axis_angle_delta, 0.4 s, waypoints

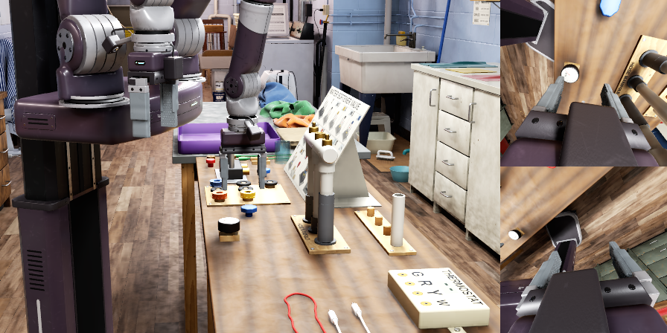R 234 -283 321, 0 0 -100, 0 -100 0, 94. L 253 104 123, 0 1 -100, 91 41 0, 72. Base. Camera 759 -1335 527, -31 92 -23, 95 32 0

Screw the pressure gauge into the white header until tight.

right position: 0.0 0.0 0.0
left position: -2.7 -3.1 -4.6; rotation: -0.98 -0.20 0.06 0.5
base: 0.0 0.0 0.0
